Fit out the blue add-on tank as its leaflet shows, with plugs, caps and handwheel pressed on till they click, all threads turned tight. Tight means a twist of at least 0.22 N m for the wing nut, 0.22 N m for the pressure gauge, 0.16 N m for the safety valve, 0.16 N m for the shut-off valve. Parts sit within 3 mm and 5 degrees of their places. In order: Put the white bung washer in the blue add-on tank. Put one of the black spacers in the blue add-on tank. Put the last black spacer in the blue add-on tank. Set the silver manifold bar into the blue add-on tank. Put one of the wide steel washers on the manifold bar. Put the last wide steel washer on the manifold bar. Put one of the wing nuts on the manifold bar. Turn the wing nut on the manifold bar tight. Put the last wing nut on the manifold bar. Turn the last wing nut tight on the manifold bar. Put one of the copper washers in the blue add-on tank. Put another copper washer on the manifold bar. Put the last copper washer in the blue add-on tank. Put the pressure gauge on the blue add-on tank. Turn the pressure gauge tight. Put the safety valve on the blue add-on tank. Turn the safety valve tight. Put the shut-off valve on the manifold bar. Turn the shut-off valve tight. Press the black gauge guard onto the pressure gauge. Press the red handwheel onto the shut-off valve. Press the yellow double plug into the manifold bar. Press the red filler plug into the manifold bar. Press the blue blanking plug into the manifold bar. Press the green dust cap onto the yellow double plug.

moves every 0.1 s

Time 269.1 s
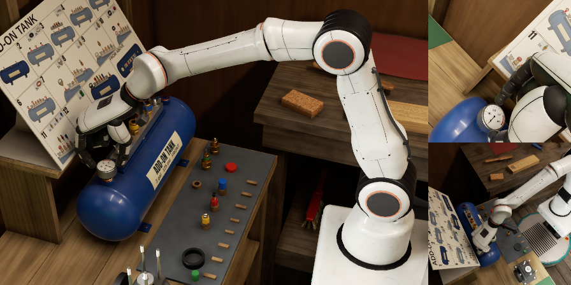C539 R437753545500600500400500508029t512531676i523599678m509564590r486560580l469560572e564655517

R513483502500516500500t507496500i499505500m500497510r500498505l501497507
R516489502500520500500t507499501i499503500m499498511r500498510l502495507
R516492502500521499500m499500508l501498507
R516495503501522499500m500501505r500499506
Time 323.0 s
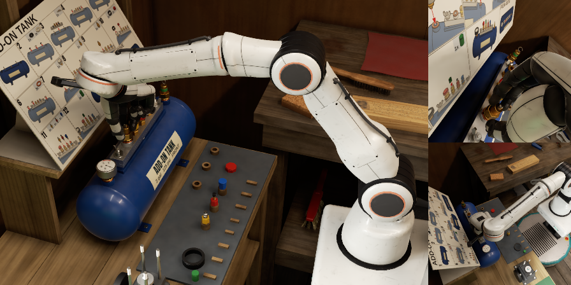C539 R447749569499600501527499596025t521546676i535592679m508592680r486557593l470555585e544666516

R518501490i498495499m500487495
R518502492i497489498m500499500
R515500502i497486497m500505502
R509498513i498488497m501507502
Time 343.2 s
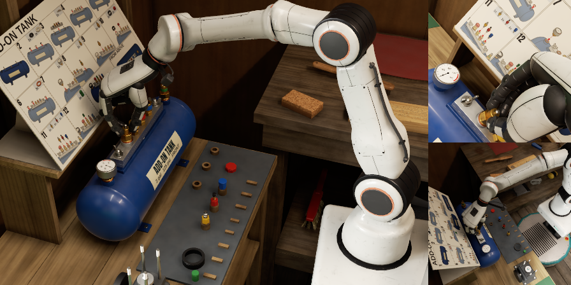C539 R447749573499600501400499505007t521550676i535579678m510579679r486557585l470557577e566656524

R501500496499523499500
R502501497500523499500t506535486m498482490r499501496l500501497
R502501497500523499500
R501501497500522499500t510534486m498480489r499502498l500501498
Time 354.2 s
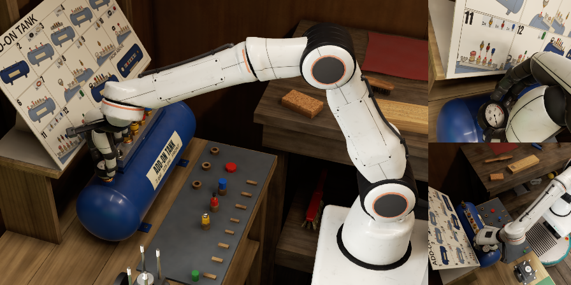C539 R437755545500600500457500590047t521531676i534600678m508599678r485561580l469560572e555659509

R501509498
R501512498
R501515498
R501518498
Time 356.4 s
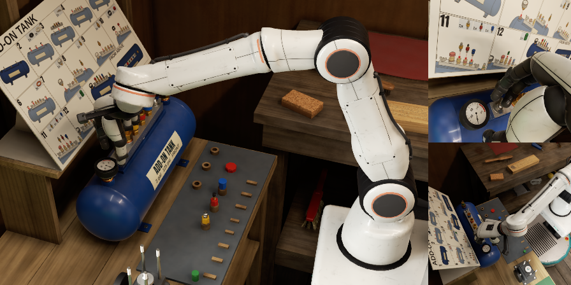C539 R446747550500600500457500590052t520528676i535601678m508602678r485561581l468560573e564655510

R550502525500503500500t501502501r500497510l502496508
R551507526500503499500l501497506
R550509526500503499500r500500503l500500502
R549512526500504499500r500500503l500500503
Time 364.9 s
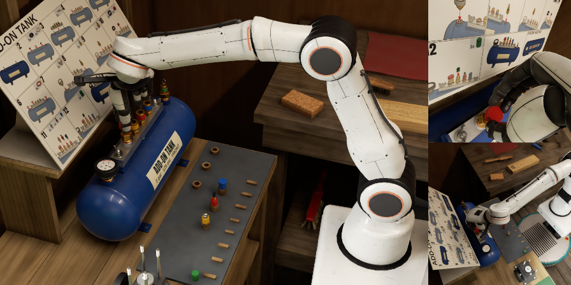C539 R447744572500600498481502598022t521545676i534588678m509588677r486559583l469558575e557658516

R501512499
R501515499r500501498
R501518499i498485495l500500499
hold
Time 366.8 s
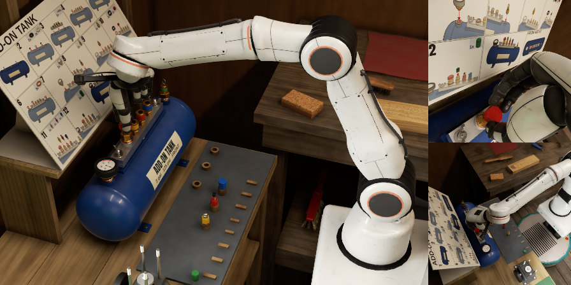C539 R447744572500600498481502598025t520543676i535589678m508589678r486561580l468559573e557658516

R502488498t500499500i500502500m500502500
R506481496500501500500t500500499i500501500m500500499
R523487488500504500500t500499500m500501500r500499502l501498503
R539501480501506500500r500499505l500499505
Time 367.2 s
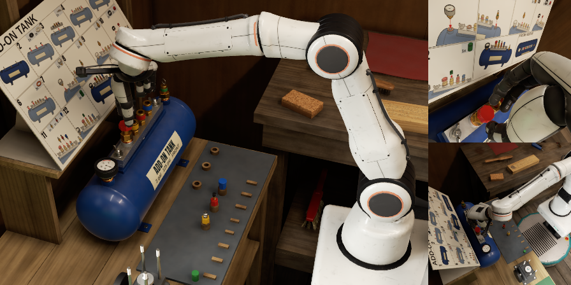C539 R451738570500600498484502599026t520543676i535591678m508590677r486560580l469558573e562656515

R546514476501509500500t501499501i499500500m501501500r500499505l502496506
R547524476500511499500r500498509l501498507
R545531477500511499500l501499506
R543535478500512498500r500499507
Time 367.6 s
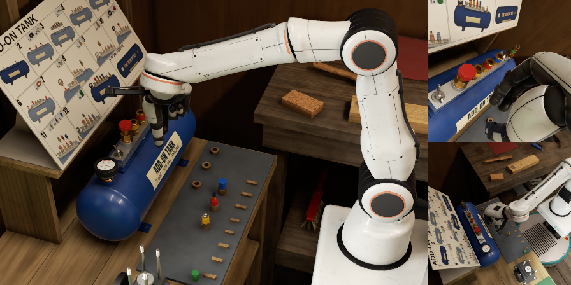C539 R471748560498600499499501600028t521542676i534591678m509591677r486558590l469555582e575651510

R541538479500513498500r500500503l501500502
R538541481500513498500r500500502l501500502
R535545482500512498500
R531547484500512499500
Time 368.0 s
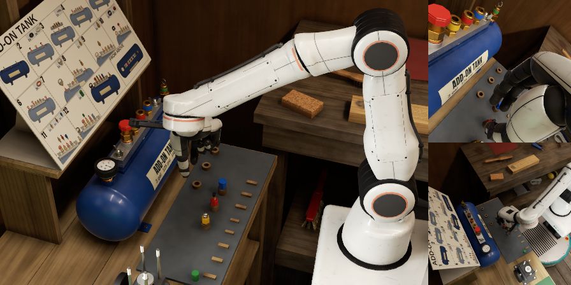C539 R488766552499600500518500598028t521542677i534591678m509591677r486557593l470555584e578651508

R525547487499510499500
R522549489499509499500
R513541493500507499500
R507533496500504499500
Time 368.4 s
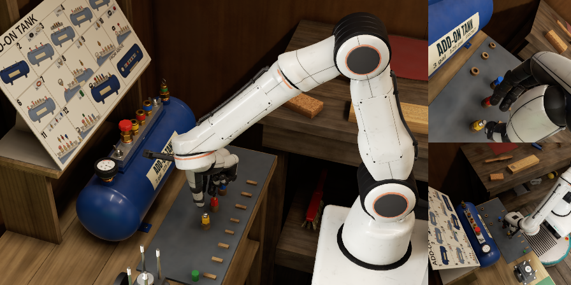C539 R497786548500600500532500595028t521542677i534591678m509591677r486557594l470555585e568653508

R503524498500502500500
R503518498
R502510498
R501502499
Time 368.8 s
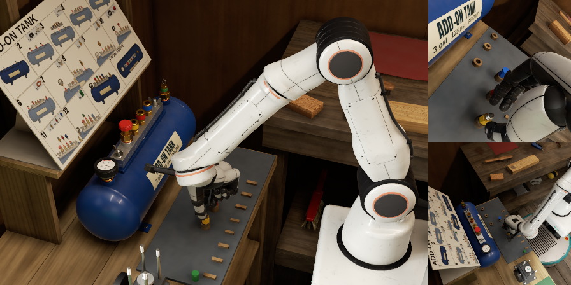C539 R497795548500600500534500594028t521542677i534591678m509591677r486557594l470555585e562655509

hold
hold
R500507499
R501514500
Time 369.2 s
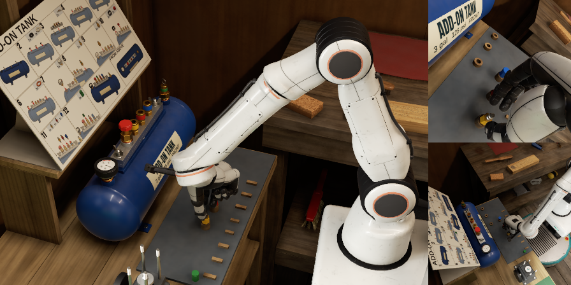C539 R497796548500600500534500594028t521542677i534591678m509591677r486557594l470555585e562656509

R501515500
R501512499t500502500i500498500m500498500
R501510499t500505500i500496500m500496500
R501509499i500496500
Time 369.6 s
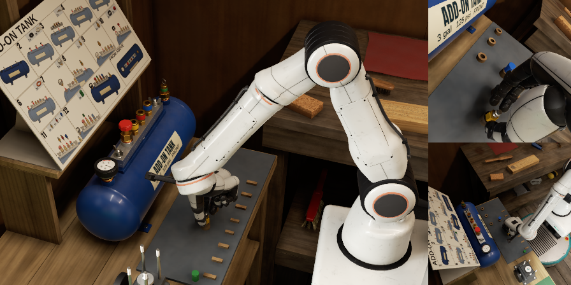C539 R497802548500600500534500594024t521544677i534589678m509589677r486557594l470555585e557658509

R501505499t500504500i500495500m500496500
R500501499500500500500t500504500i500495500m500496500
Rt500504500i500495500m500496500
R501500499t500504500i500495500m500496500
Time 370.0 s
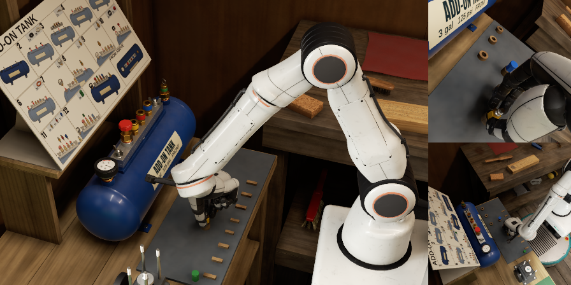C539 R497803548500600500534500594014t521549677i534583678m509584678r486557594l470555585e556658509

Rt500499500i500499500m500496500
Rm500495501
Rt500504499i499497499m500500499
Rt501510498i499495499m500499499r500500497l500500497
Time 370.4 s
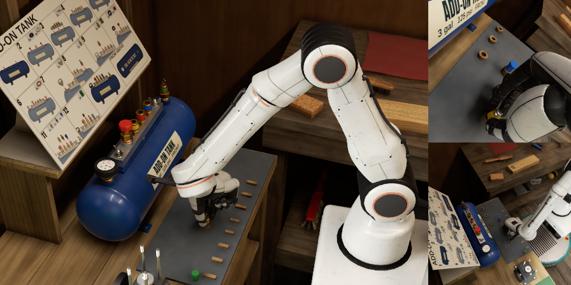C539 R498803548500600500534500594013t521548677i534582678m509581678r486557594l470555585e556658509

R500499499t501512497m499499498r500500496l501500496
R500495499i499495498r500500496
R501490499i499494498m500496499r500500496l501501496
R501484499t501508498i499493498r500500496
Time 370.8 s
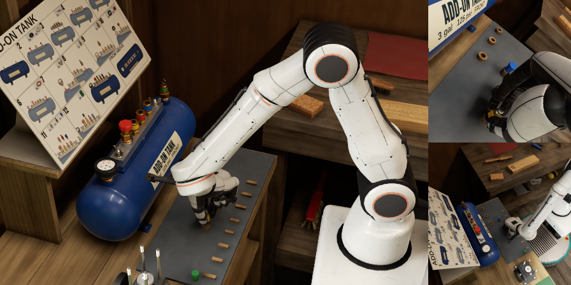C539 R497801548500600500534500594009t521551676i534582678m509582678r486557589l470556580e558658509

R501479499500499500500m500496498r500500496l501501497
R503472499500496500500r499501496l500501497
R504463500500492500500t501510497r499501496l500501497
R497453505500487500500r500501496l500501497
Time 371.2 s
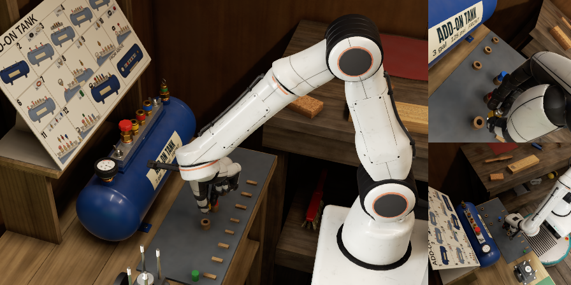C539 R498789548499600500527500596009t521551676i534581678m509581677r486558584l470557576e569653508

R488448512500483499500t502512497i498493498r500501497l500501497
R479447518500480499500m500495498r500501497
R472451522501477500500r499502498l500501498
R466456525501475500500l500501499
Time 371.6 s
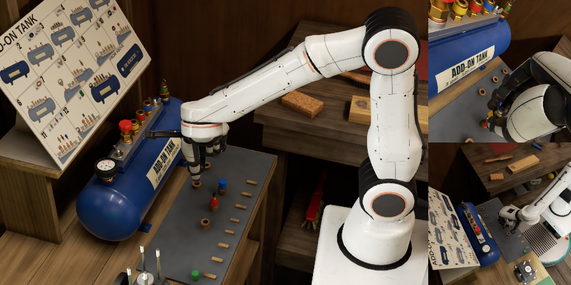C539 R489767556500600499497501600009t521552677i534581679m509582677r486559580l469559573e584650508

R464460526500475500500
R461462527500475501500r500502499
R459465528501476502500
R458468529501478502500
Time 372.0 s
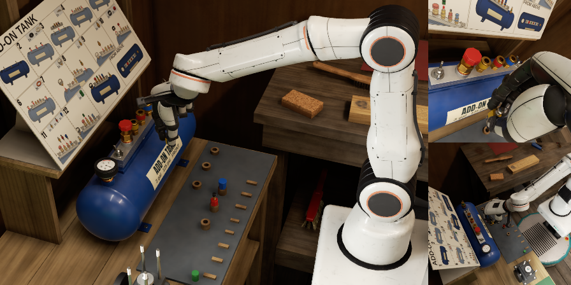C539 R472750568502600499459502591009t521552677i534581679m509582677r486561579l469559572e582650510

R458472528501480502500
R462477525501484502500
R469484521501489502500
R476491516501493502500
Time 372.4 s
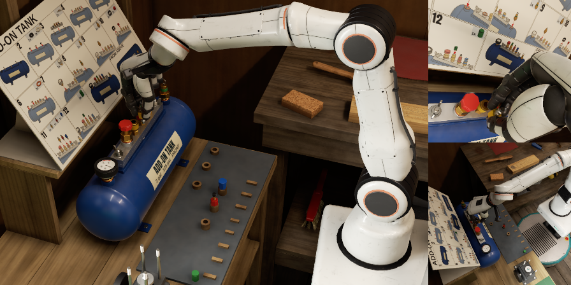C539 R456740580502600500438502578009t521552677i534581679m509582677r486561579l469559572e572652516

R483496511500496502500
R491500504500498502500
hold
hold
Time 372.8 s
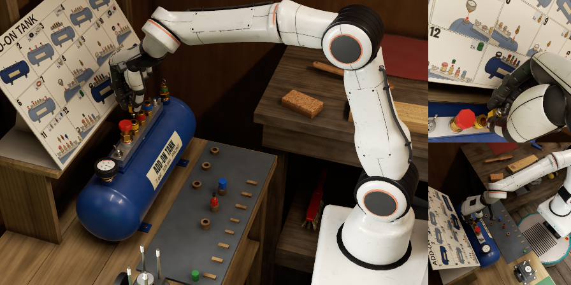C539 R451739583501600500434501575009t521552677i534581679m509582677r486561579l469559572e569654519

hold
hold
hold
hold
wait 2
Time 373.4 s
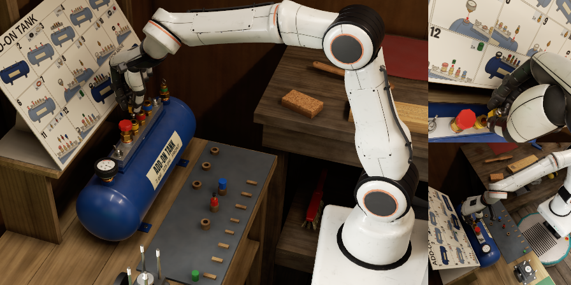C539 R450739583500600500435500576009t521552677i534581679m509582677r486561579l469559572e569654519

R502501497500500503500
R503503497499500505500
R503505498
R501506499
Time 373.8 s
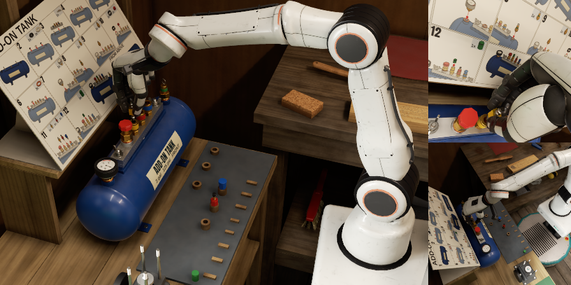C539 R451741583496600499435498576009t521552677i534581679m509582677r486561579l469559572e571653518

R500507498
R501507498
R501504499
Ri498492497m500496499
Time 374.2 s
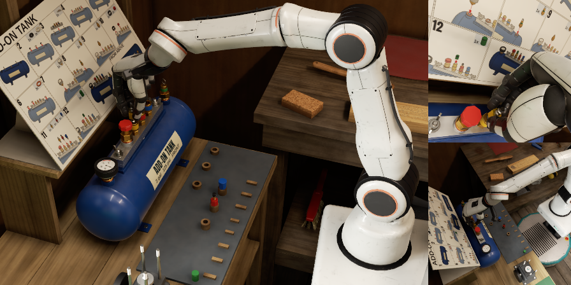C539 R451744583496600499435498576009t521552677i534581679m509582677r486561579l469559572e570653518

hold
hold
hold
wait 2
R501498499
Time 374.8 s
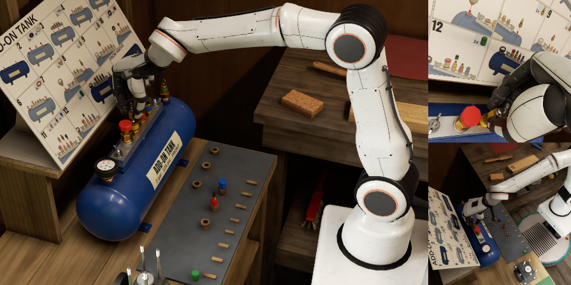C539 R451744583496600499435498576009t521551677i534581678m509582678r486561579l469559572e570653518

hold
hold
hold
R501502498t502520493i498488495m499492496r500499501l501499501
R501505498t504531487i497483493m499486493
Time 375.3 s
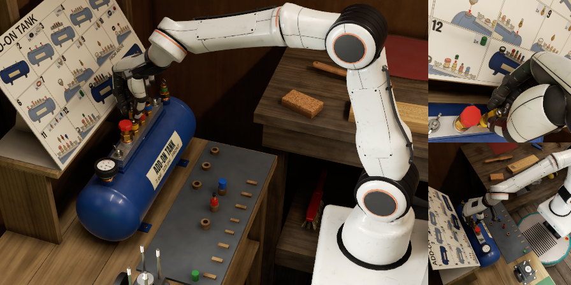C539 R451744582496600499435498576007t521552676i534580678m508581677r486561580l469559573e570653518

R501506499t504533487i496482493m499486493l501500501
R501506499t505532487i496482493m500485493r499501499l500501500
R501507499t504524491i496485494m500488495l500501499
R501508499t503521493i496486495m500490496
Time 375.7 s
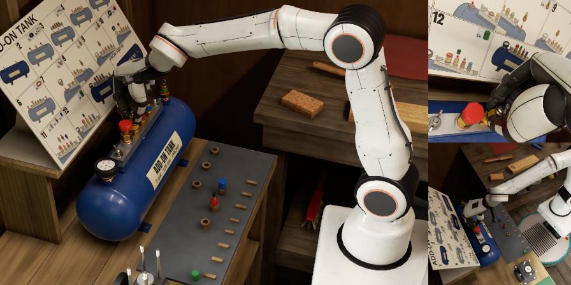C539 R451747583496600499435498576005t521553676i535580678m509580677r485561580l469560572e569654519

R500508498t503523491i496485494m499489495
R500512498t504527490i496484494m500488495
R501515498t504531488i496483493m500487494
R501518498t504533486m500487493
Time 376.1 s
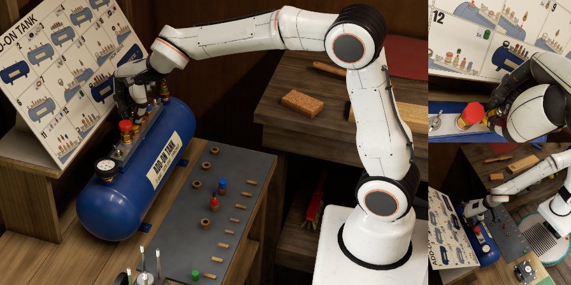C539 R451748583495600500435497576005t521553676i535579678m508579677r485561579l468560572e569654519

R500518498
hold
hold
R501510498
R501503498
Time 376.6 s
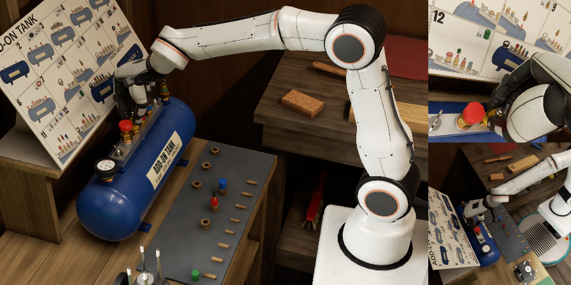C539 R451748583495600500435497576005t521553676i535579677m508579676r485561579l468560572e569654519

R501499498
R500496498500500500500
R500496498
hold
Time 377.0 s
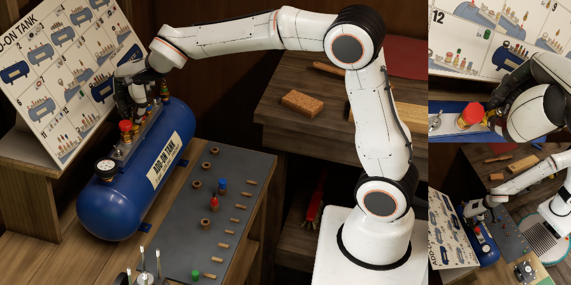C539 R451748583496600499435498576005t521553676i535579678m509580677r485561579l468560572e569654519

hold
R500497499t502517494i497492497m500493496
R501498499t500499500i500499500m500499500
Ri500501500m500501500
R501496499t500499500i500501500m500502500
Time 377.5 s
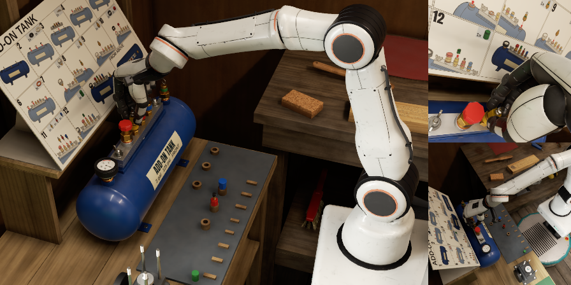C539 R451747583496600499435498576008t521551676i535580678m508581677r485561579l468560572e570654519

R501487499t500499500i500502500m500503500
R503476498500501500500t500498500i500502500m500503500
R515472493500504500500t500495500i499506499m500506500r500497504l501497503
R529478488500508500500i499506500m500504500r501496505l500498504
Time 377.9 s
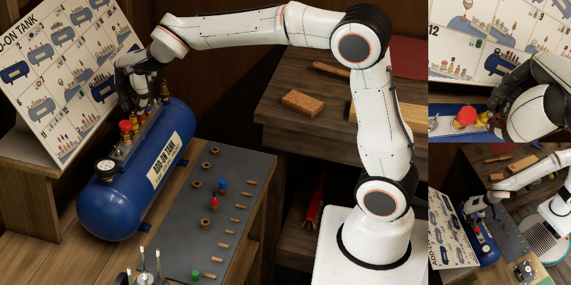C539 R454739582495600499437498578015t521549676i535584678m508585677r485560580l469559573e574652517

R542497484500514499500i499504500r500500507l501497508
R549518481500519498500t500497501i499503501m500502501r500499505l501499504
R550532480500522498500t500496500i499503500m500504500l502497505
R548536482500524498500m500503500r500500503l501499504
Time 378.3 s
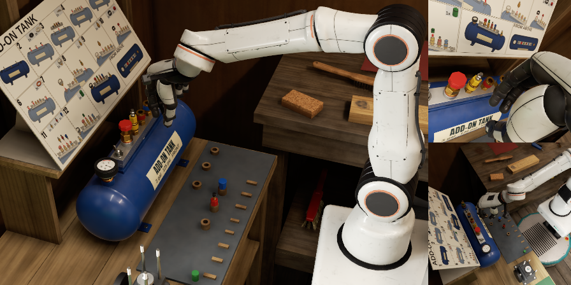C539 R473744575495600501460498592024t521544677i534589678m509589678r486558588l469556580e587649510

R545541483499525497500m500502500r500500503l501499503
R543545483499526497500r500500503l500500502
R538548485499526497500r500500503l500501502
R534550487499525497500r500500503
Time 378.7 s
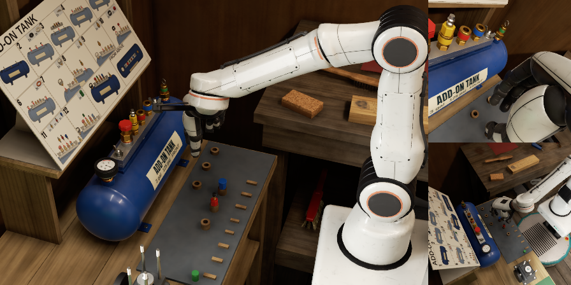C539 R492763568497600501498499600027t521542676i533591678m509591678r486558591l469555583e587649509

R529553489499523497500
R523553491499519498500r500499501
R516548493499515498500
R509537496500510499500
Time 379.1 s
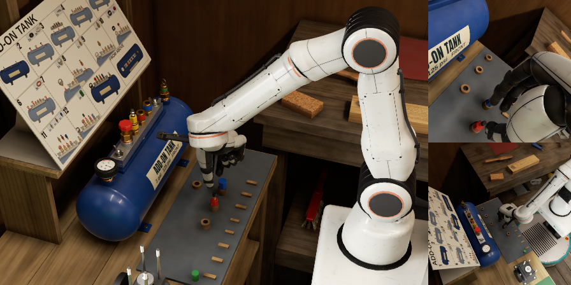C539 R502785565499600500528500596028t521542676i533591678m509591678r486557594l469556584e573652512

R505528497500506499500
R502520498
R501510499
hold
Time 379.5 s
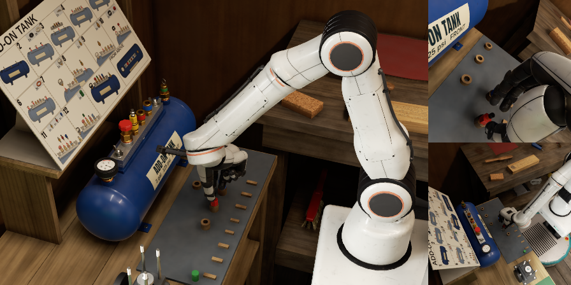C539 R503795564500600500533500594028t521542676i533591678m509591678r486557594l469556584e566654514

R501499499
hold
R500501499
R500507499
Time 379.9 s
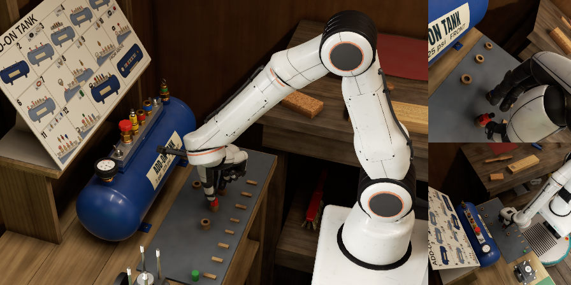C539 R503795564500600500533500594028t521542676i533591678m509591678r486557594l469556584e565654514

R501514499
R501515499
R501512499t500502500i500498500m500498500
R501510499t500504500i500496500m500496500
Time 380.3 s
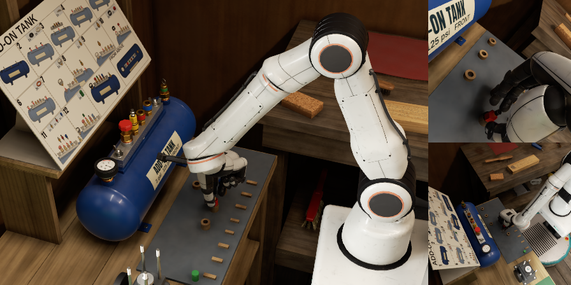C539 R503801564500600500533500594027t521542676i533590678m509591678r486557594l469556584e561656515

R501509499i500496500
R501505499t500503500i500496500m500496500
Rt500503500i500496500m500496500
Ri500496500m500496500
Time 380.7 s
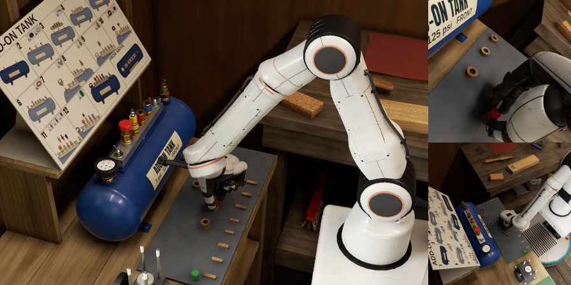C539 R503803564500600500533500594017t521547676i533585678m509585678r486557594l469556584e559657515

Rt500503500i500495500m500496500
Rt500503500i500495500m500496500
Rt500499500i500501500m500496500
Ri500501499m500496500
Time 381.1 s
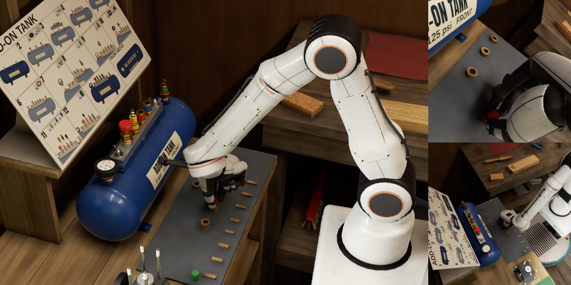C539 R503803565500600500533500594012t521548677i534582679m509581678r486557594l469556584e559657515

Rm500499500
Rt501505499i500495499m500499499r500500499l501500499
R500495499t501507499r500500496l501500496
R500490499m500499499
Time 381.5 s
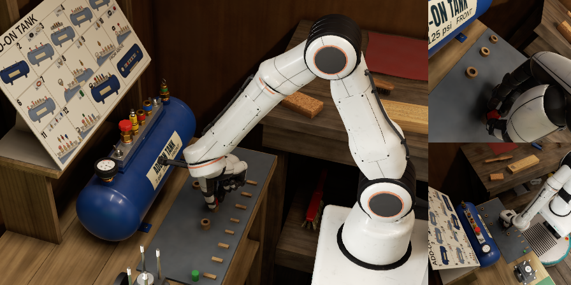C539 R503803565500600500533500594011t521548676i534582678m508579677r486557592l470556583e559657515

R501484499t501506499i499495499m500498499r500500496l501501496
R502480498t501507498i498494498r500500496l501501496
R503471498500496500500m500497499r500501496
R503464500500492500500t501508498r500501496l500501497
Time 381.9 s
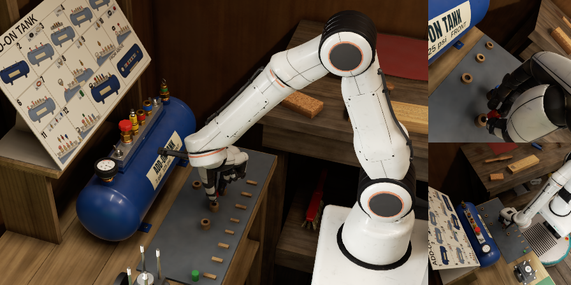C539 R504794564500600500530500595010t521549676i534582678m509579677r486557587l470557578e567654513

R497454504500487500500i499494498r500501496l500501497
R488448509500483500500t501510497i499493498r500501496l500501497
R478448514500480500500t501511497m500497499r500501496l500501497
R471453518500478499500r499501497
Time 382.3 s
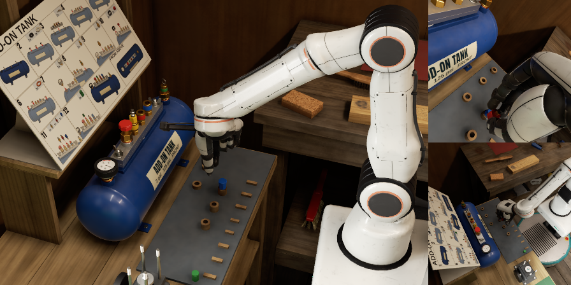C539 R498772568500600500505500600009t521550676i534581678m509578677r486558582l470558574e584650510

R466457520500476499500t502511497i498492497r499502498l500501498
R462459522500475500500
R459461523501475501500r500502499
R457464524501476502500
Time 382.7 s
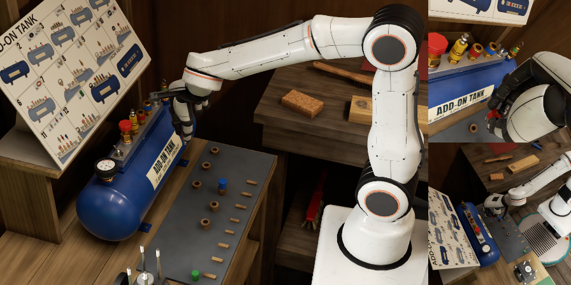C539 R481754578502600499468501595009t521550676i534581678m509578677r486560580l469559572e584650511

R456468524500478502500
R456471525500479502500
R461477522501484502500
R467483518501489502500
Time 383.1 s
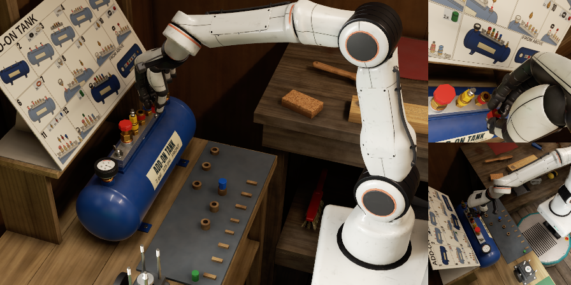C539 R463741589502600499441501581009t521550676i534581678m509578677r486560580l469559572e575652518

R475491512500493502500
R483497508500496502500
R492500504501498502500
hold
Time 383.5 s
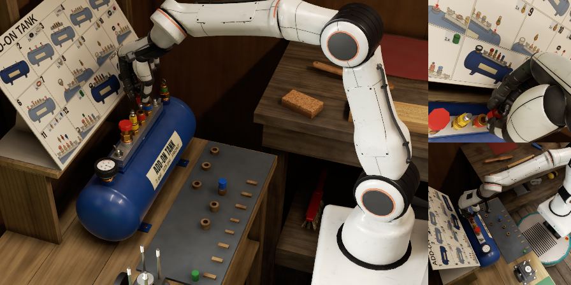C539 R454739594501600500435501576009t521550676i534581678m509578677r486560580l469559572e569654522

hold
hold
hold
hold
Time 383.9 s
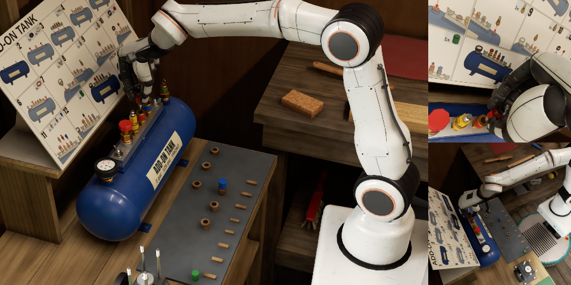C539 R454739594500600500435500576009t521550676i534581678m509578677r486560580l469559572e569654521

R501501499499500501500
R501503499498500502500
R501505499499500502500
R501505498
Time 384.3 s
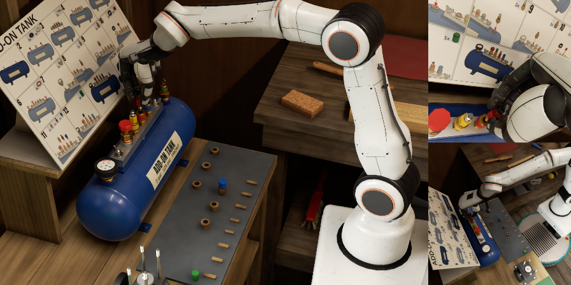C539 R454741594498600498435500576009t521550676i534581678m509578677r486560580l469559572e569654522

R501506498
R501507498
hold
R500500499
